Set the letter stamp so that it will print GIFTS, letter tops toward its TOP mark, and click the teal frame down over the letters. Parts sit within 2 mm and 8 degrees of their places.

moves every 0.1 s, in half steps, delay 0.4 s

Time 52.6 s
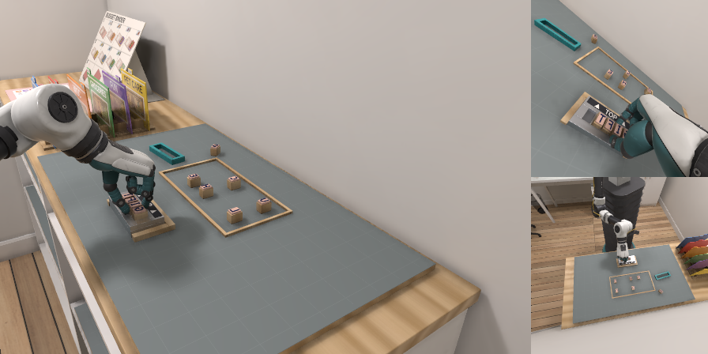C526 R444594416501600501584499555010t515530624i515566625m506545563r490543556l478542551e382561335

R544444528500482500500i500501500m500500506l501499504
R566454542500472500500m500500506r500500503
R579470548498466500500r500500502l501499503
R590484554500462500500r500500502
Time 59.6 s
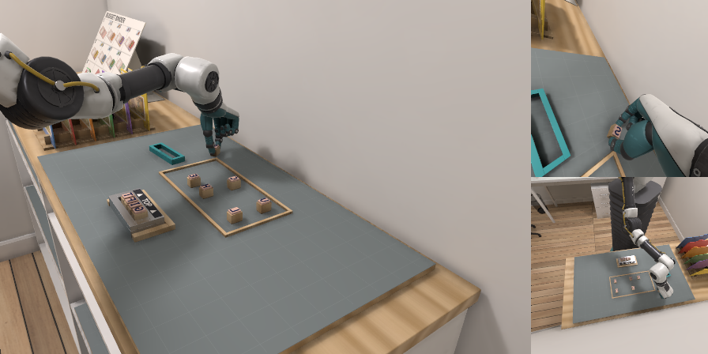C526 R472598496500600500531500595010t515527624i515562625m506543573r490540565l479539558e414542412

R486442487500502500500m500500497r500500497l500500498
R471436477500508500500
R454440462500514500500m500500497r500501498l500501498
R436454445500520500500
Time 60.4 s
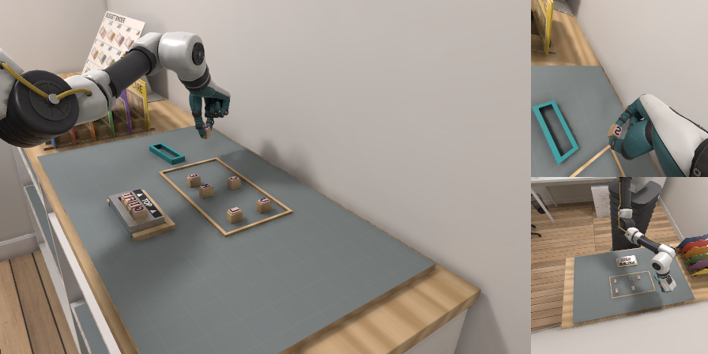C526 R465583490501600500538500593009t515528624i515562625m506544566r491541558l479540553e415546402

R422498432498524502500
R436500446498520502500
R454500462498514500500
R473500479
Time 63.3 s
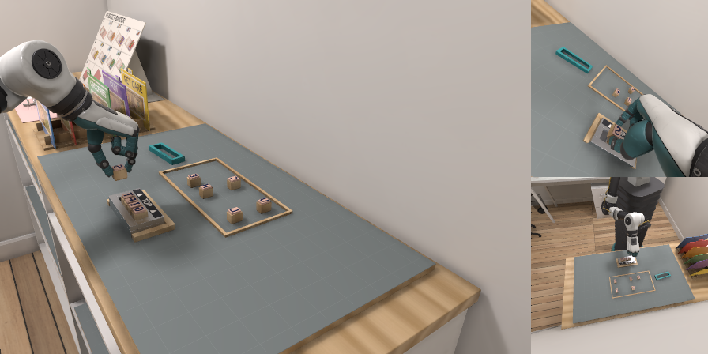C526 R435582429500600500583500556010t515528624i515562625m506545563r490543556l478542550e373558352

R500510500498502500500
R502520498
R500522500
R498520502
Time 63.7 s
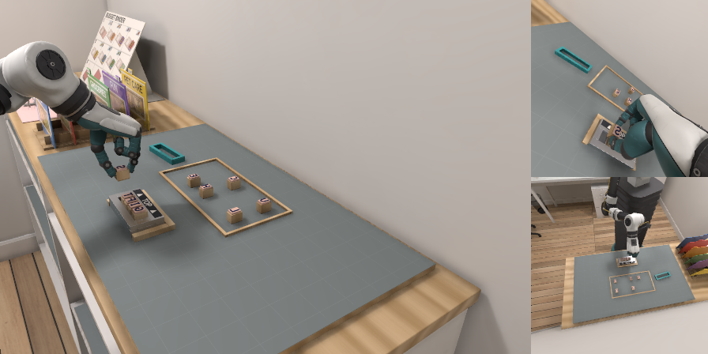C526 R435582430500600500583500556010t515528624i515562625m506545563r490543556l478542550e373559352

R498516502
hold
hold
hold
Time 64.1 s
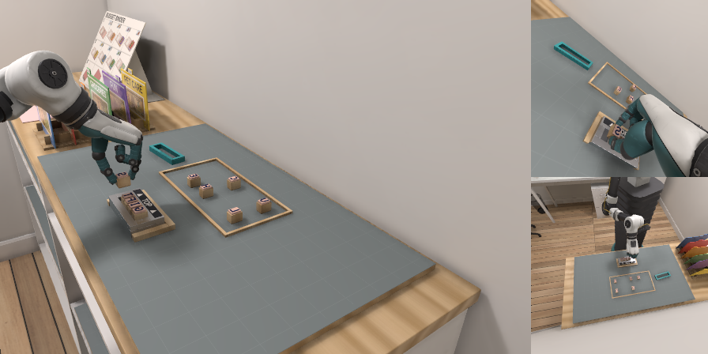C526 R436586429500600499584501555010t515528624i515562625m506545563r490543556l478542550e372559352

hold
hold
R500498500
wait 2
R500496502
hold
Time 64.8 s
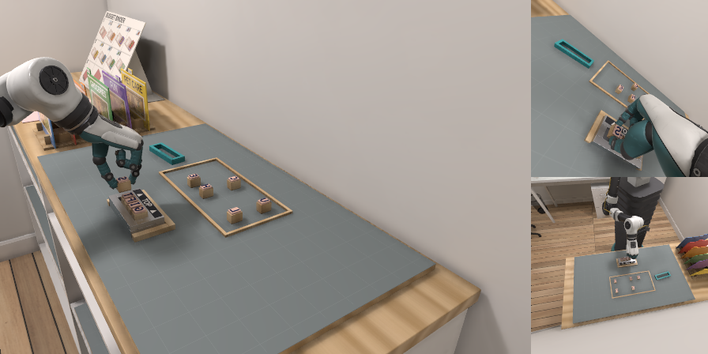C526 R436588429500600499583500555010t515528624i515562625m506545563r490543556l478542550e371559352

hold
R498500502
R498504502
R498508502
R498510500
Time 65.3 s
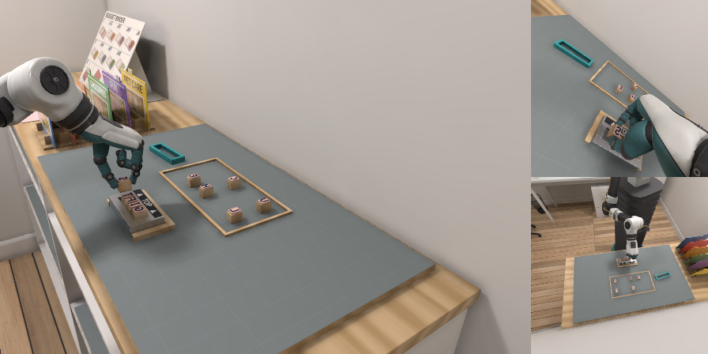C526 R436588429500600499583500555010t515528624i515562625m506545563r490543556l478542550e371559352

R498510500
R498510502
R498510502
R498510502
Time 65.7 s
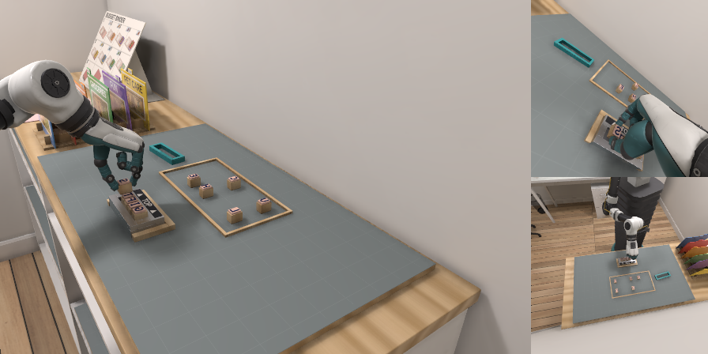C526 R436589429500600499583500555010t515528624i515562625m506545563r490543556l478542550e371559352

R498510500
R498510502
R500510502
R500506502
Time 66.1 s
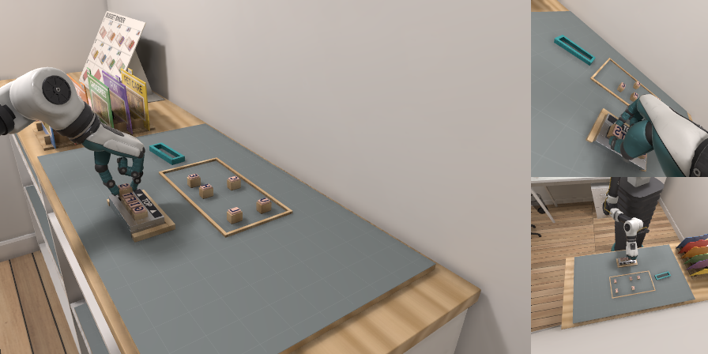C526 R436592429500600499583500555010t515528624i515562625m506545563r490543556l478542550e370560352

Ri503483494
R500498502
hold
R500498502500500500500
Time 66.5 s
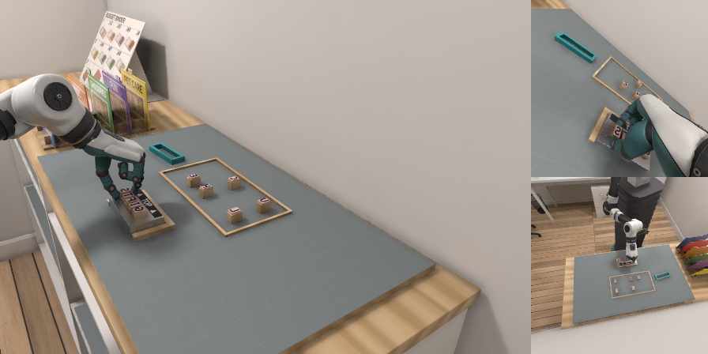C526 R436594429500600499583500555010t515528624i515561625m506545563r490543556l478542550e369560353

hold
Rt503521493
hold
Rt501513497i501489497
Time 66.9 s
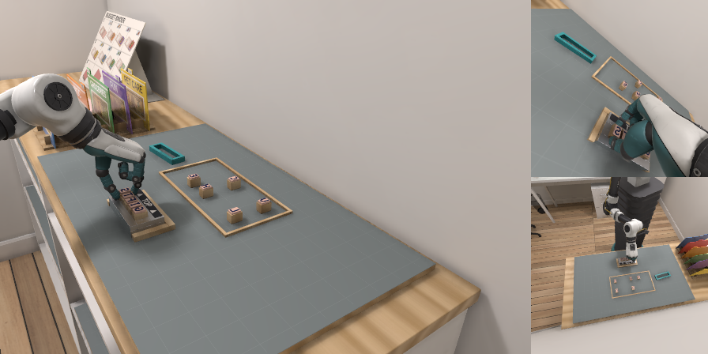C526 R436594429500600500583500555010t515528624i516561625m506545563r490543556l478542550e369560353

R500496500t500502500i500498500
Rt500498500i500502500
R500496502t500496500i500503500
R497490504t500493500i500509500m500500502r500499501l500499501
R499476508t500486500i500516500r500499502l501497503
R500462522t500490500i500513500m500498507r500498506l500499504
R504448549500496500500m500498508r500499504l501498504
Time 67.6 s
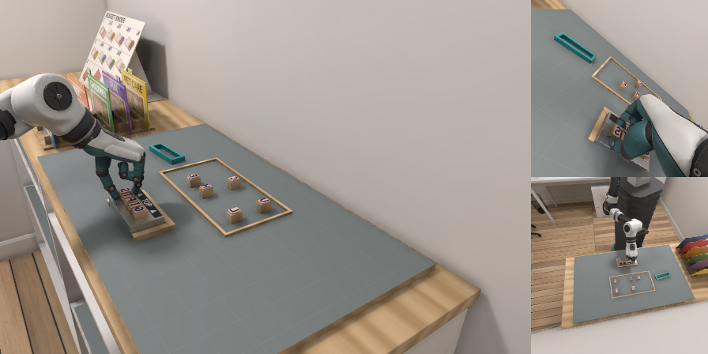C526 R436594429500600500583500555012t515527624i515563626m506545563r490543556l478542550e369560352

R505448580500494500500t500499500m500499507r500498504l501499505
R508460609500494500500m500501504r500498503
R510476632500494500500m500501502r500499503l500500503
R510488644500492500500
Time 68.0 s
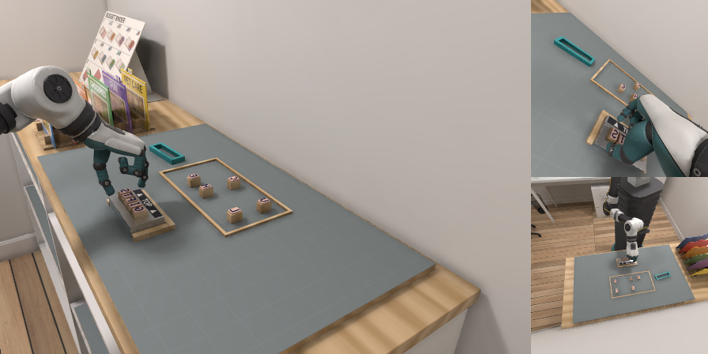C526 R436590431500600500583500555031t515515624i515578626m506544566r490541559l478540553e370560354

R512494644500490500500m500500501r500501502l500500501
R511496640500490498500
R510502630502492498500
R508514609502494498500
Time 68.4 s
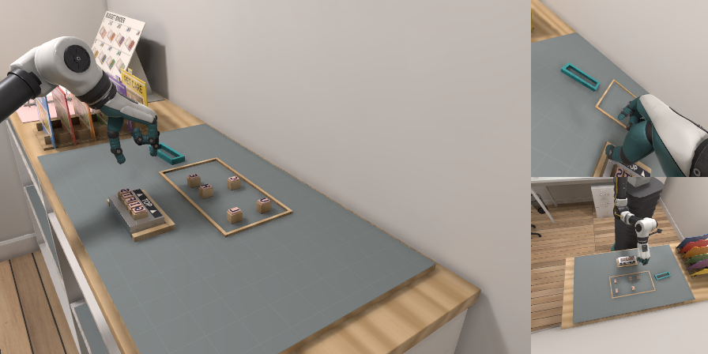C526 R438582451500600500581500558033t515514624i515579626m506544573r490539564l479539558e370560380

R505526580502496498500
R502530549
R500526522
R499514504
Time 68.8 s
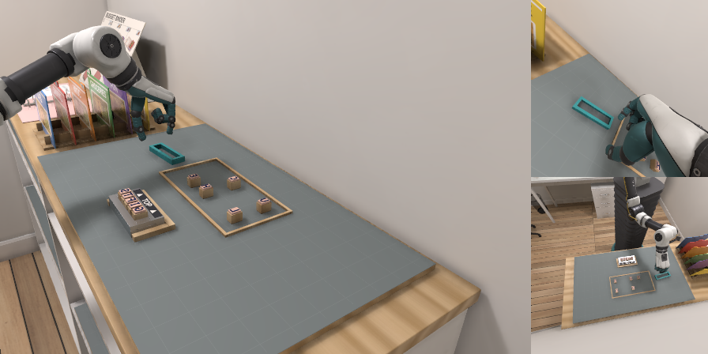C526 R441582481499600499577501564033t515514624i515579626m506543574r490540565l479539559e371550406

hold
R498498498500500500500
hold
hold
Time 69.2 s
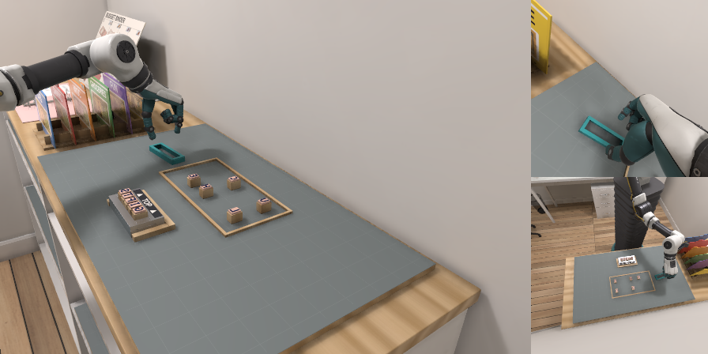C526 R442588493500600500576501565033t515514624i515579626m506544574r490540565l479539559e373543415

hold
hold
R496496497
hold
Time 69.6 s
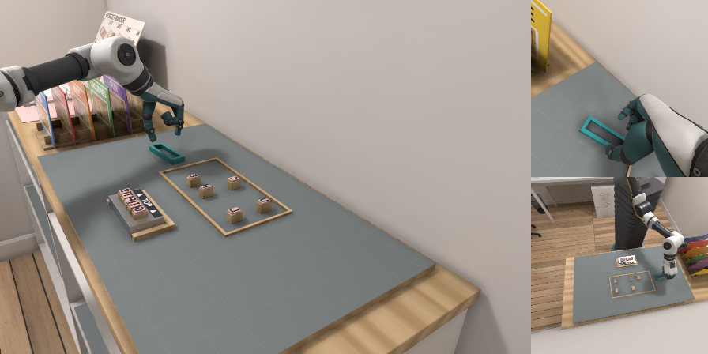C526 R442589493500600500576500565033t515514624i515579626m506544574r490540565l479539559e373543415

R496496497
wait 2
R498506500
R498518500
R498532500
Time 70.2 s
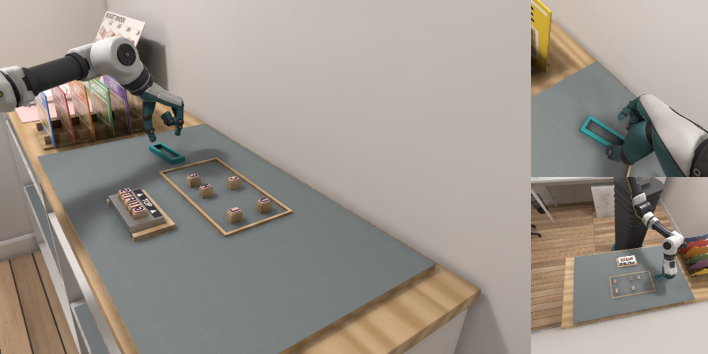C526 R442589492500600500576500565033t515514624i515579626m506544574r490540565l479539559e373543415

R498540500
R498536500
R498526500
R498510500
R496502497
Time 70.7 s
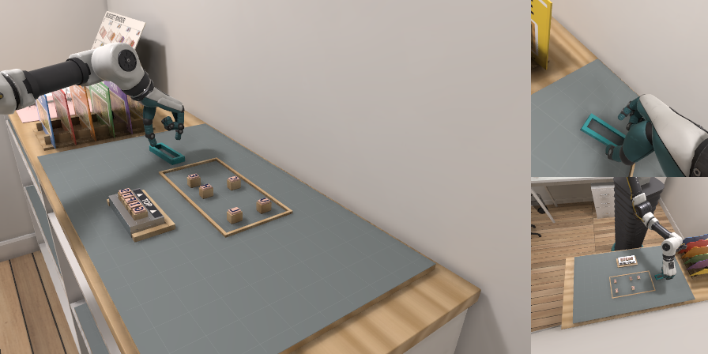C526 R442593493500600500576500565033t515514624i515579626m506544574r490540565l479539559e373543415

hold
hold
hold
Rt500505500i500495500
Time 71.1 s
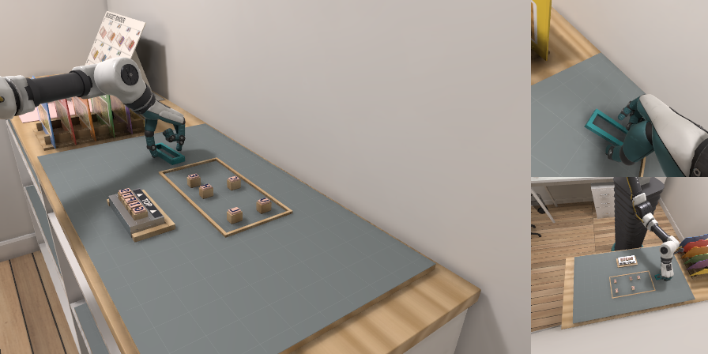C526 R442599493500600500576500565033t515514624i515579626m506544574r490540565l479539559e373543415

hold
Rt500505500i500494500
Rt500504500i500494500
Rt500504500i500494500
Rt500504500i500494500
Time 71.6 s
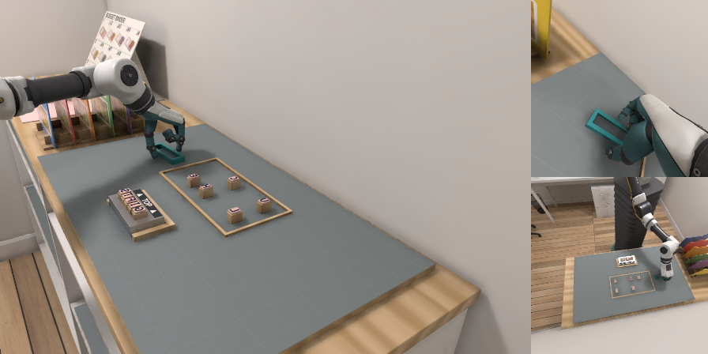C526 R442599492500600500576500565031t515515625i515578626m506544574r490540566l479539559e373543415

Rt500505500i500494500
Rt500503499i500496499
Rt500508498i501492497m500500497r500501498l500501498
Rt500509498i501491497r500500497l501500497
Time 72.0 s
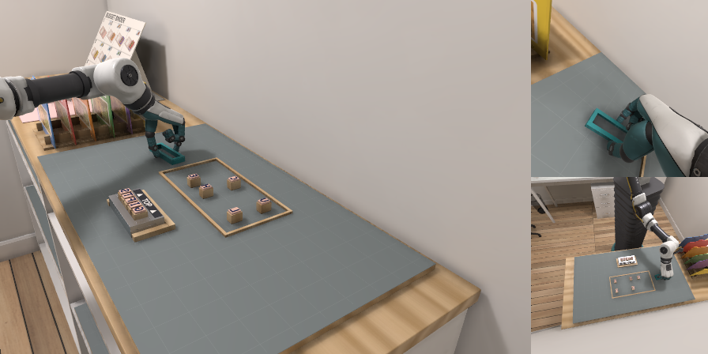C526 R442599492500600500576500565022t515521625i515571626m506543574r490540566l479539559e373543415

R498488500t500510498i501491498m500500497r500500497l501501497
R498474500m500500497r500500497l501501498
R497454491m500500497r500500497l500500498
R495436479m500500497r500500497l500500498
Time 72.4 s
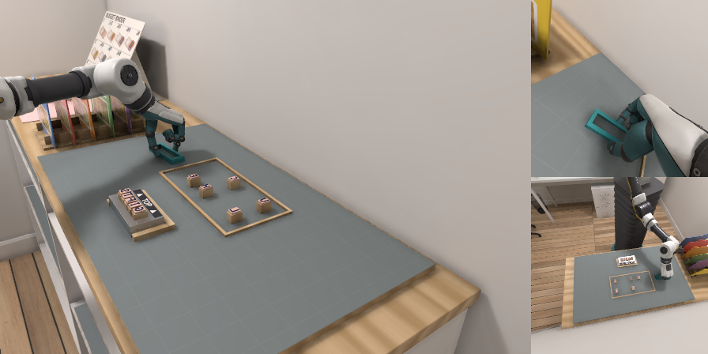C526 R442599492500600500576500565020t515521624i515568625m506544574r490540565l479539559e373543415

R498430451500502500500
R497434420500504500500t501509499m500500497r500501497l500501498
R497454388500506500500
R496474367500506500500m500500497l500501498
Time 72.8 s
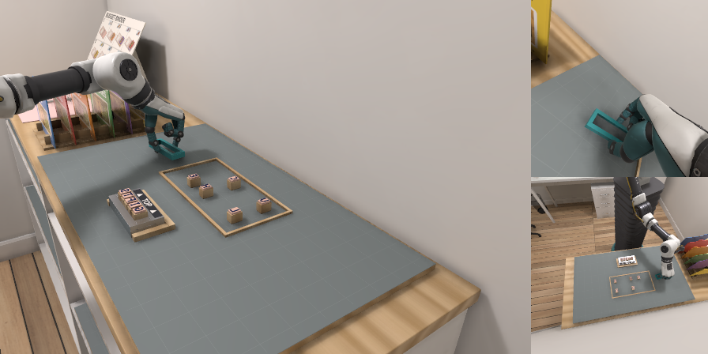C526 R442595492500600500576500565019t515522624i515569625m507544569r490540561l479540555e373543414

R497490351498508502500m500500497r499501498
R499496342498508502500
R498498343498508502500m500501499r499501499l500501499
R497498349500508502500
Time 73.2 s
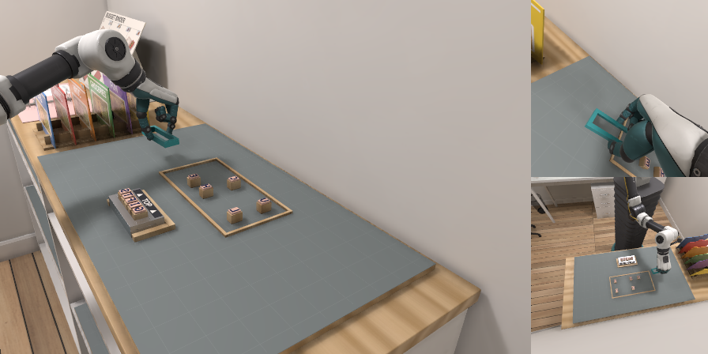C526 R442583477500600501577499563019t515522624i515568625m507544566r490541558l479541553e372551403

R496502369500508502500
R496514390
R495522422498504500500
R498526453
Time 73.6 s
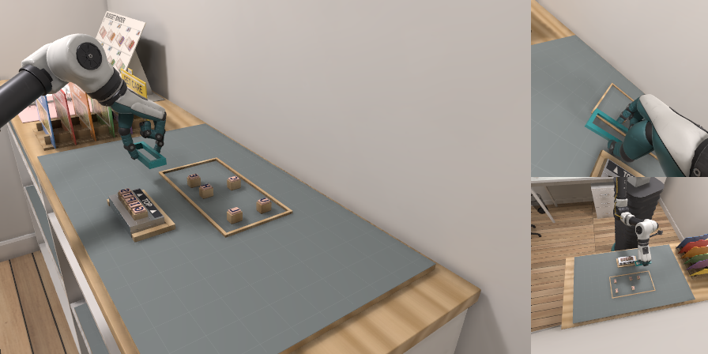C526 R442582446500600500581500559019t515522625i515568625m507544563r490542556l478542551e374559373

R497522481
R499512496
hold
hold
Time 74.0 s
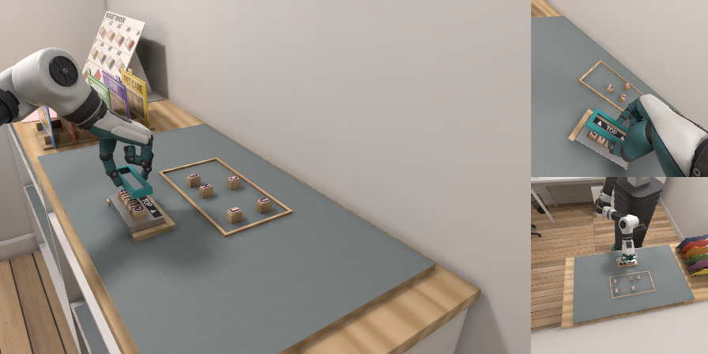C526 R441584423500600500583500556020t515522625i515568625m507545563r490542556l478542551e381552341

hold
hold
hold
R499498504
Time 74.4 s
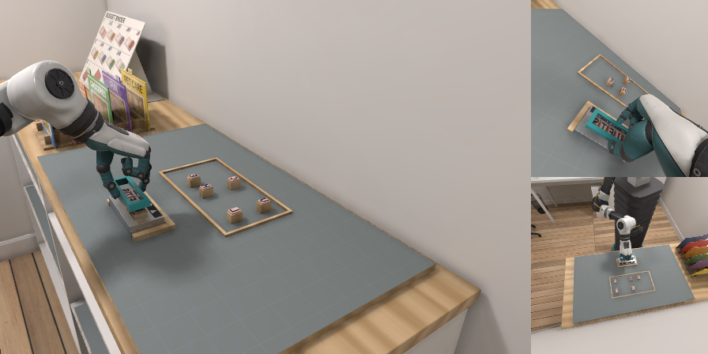C526 R441587420500600500583500555020t515522625i515568625m507545563r490542556l478542551e380551338

hold
hold
hold
R498500502
R500504502500502502500
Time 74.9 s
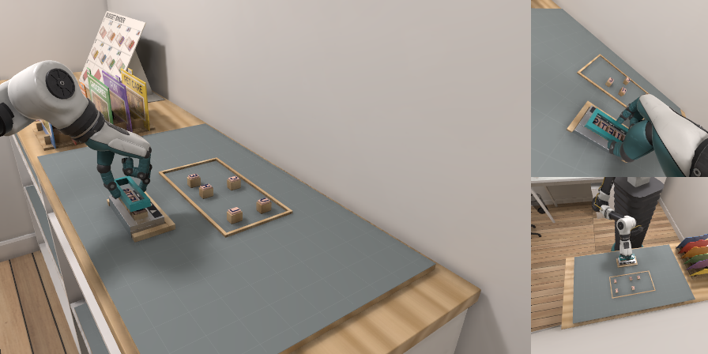C526 R441587420500600500583500555020t515522625i515568625m507545563r490542556l478542551e380551338

R500508502
R500508502
R498508502
R498508502
R498510502
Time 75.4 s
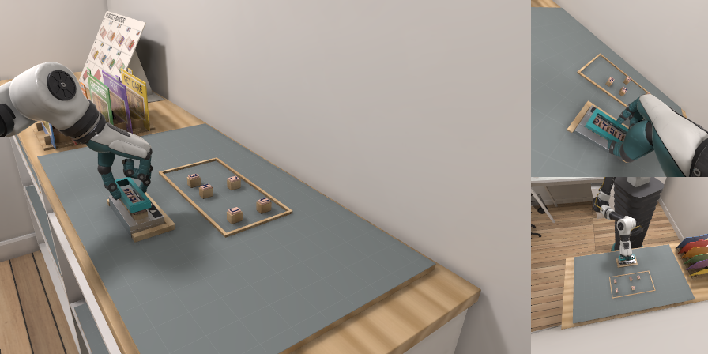C526 R442588421499600500584501555020t515522625i515568625m507545563r490542556l478542551e380552339

R500510502
R500510502
R498508502
R498504502
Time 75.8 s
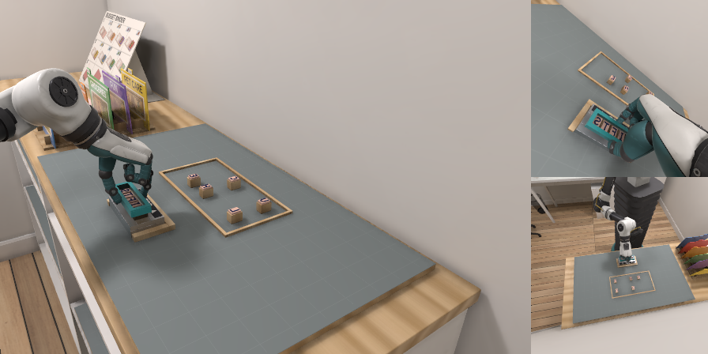C526 R441591421499600500584501555020t515522625i515568625m507545563r490542556l478542551e379553340

hold
hold
Rt500505499i500495499
Rt500499500i500499500
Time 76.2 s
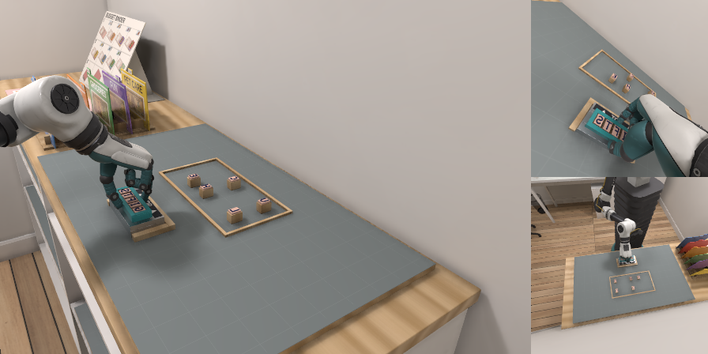C526 R441593421499600500584501555020t515522625i515568625m507545563r490542556l478542551e378554340

Rt500498500i500502500
Rt500496500i500504500
hold
Rt500499500i500503500m500500501r500500501l500500501
Rm500499505r500500503l501498503
Rt500501500m500498507r500499504l501497504
R498492502m500499507r500498507l500499504
R497486504m500500506r500499505l500500502
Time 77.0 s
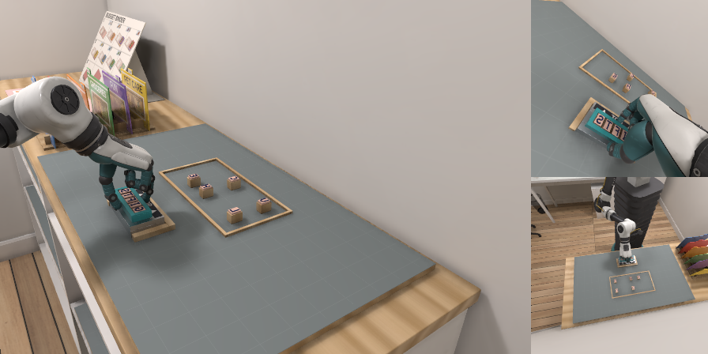C526 R441593421499600500584501555025t515518625i515572625m507545563r490542556l478542551e378554340

R497484504l500500502
Rr500500502
Rr500500502l500500502
Rr500500502l501500502
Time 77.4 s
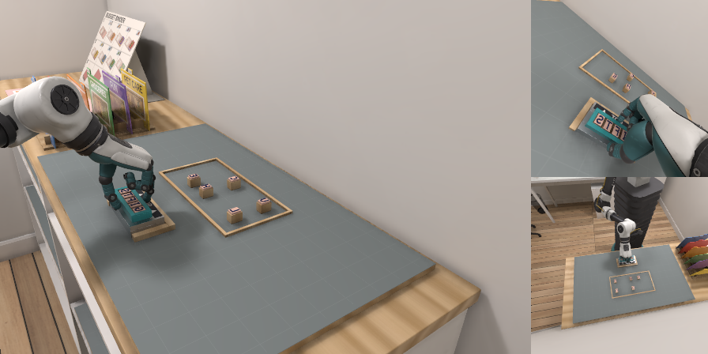C526 R441593421499600500584501555025t515519624i515574625m507543570r490541561l478540555e378554340

hold
Rt500506500i500495500l501499502
hold
Rt500505500i500495500
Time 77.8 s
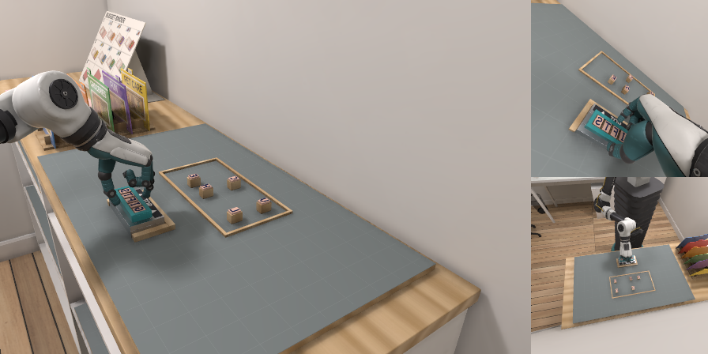C526 R441591421499600500584501555025t515519624i515574625m507543574r490540565l478540558e378553340

Rt500501500i500494500
R500498502t500504499i501495499
Rt500508498i501493498m500500499r500500498l500500498
Rt501510498i501493498m500500498r500500497
R498502502m500500497l501500498
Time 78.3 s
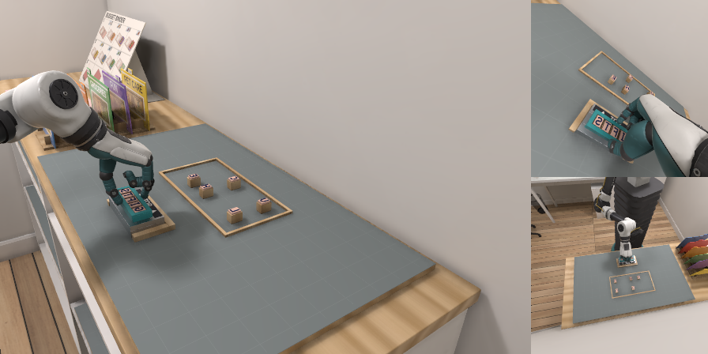C526 R441591421499600500584501555018t515523625i515570626m507543574r490540566l479539560e378553340

R498508502i501494499r500501498l501501498
R498514502t501506499i501495499m500500498r500501498
R498518502t501507499i501494499m500500498r500501498l500501498
Rt501508498i501493498r500500498
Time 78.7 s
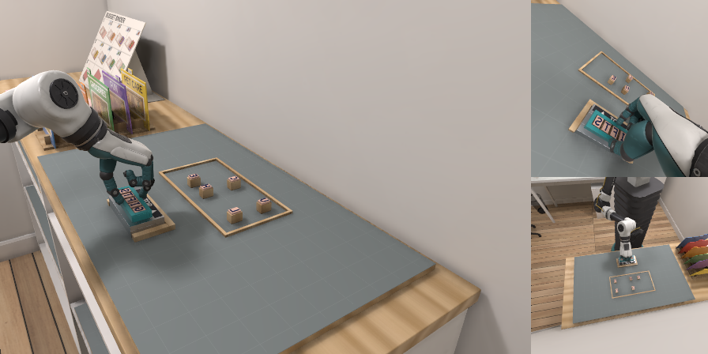C526 R441591421499600500584501555013t515526624i515566625m507543573r490540564l478539558e378553340

R498518500t501509498i501492498m500501498
Rt501510498i501491498r500501498l500500499
Rt501512497i501490497m500500498l500500499
hold
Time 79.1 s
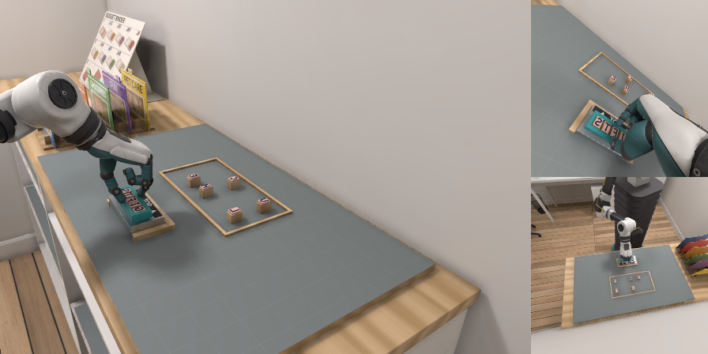C526 R441591421500600500584500555010t515528624i516563624m507543570r490541562l479540556e378553341

R498514500t502511497i502491497
R498508500t501503499i501500499m499500502r500500502l501500502
R498502500t501493501i500509501m499501504r500498504l501498503
R498498500t500490501i499512501m500500505r500499503l500499503
R498498502t500488501i499513502m500501503r500500502l500499503
Rt500490501i500505501m500500502r500500502
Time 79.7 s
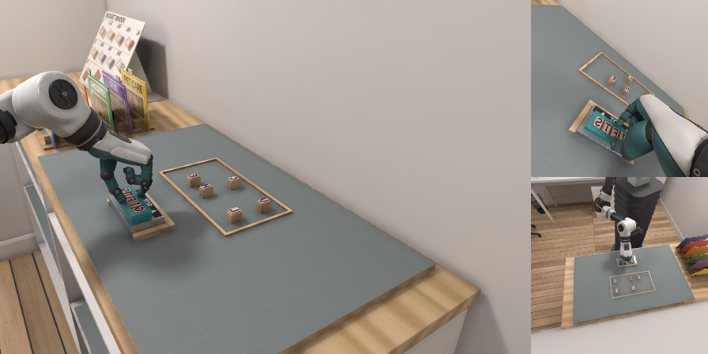C526 R441591421499600500584500555010t515528624i515563624m507544567r490542560l478540554e378553341

R498500502t500497500i500501500m500499503r500500502
R498504502t500501500r500500502
R498508502r500500501
R500508502
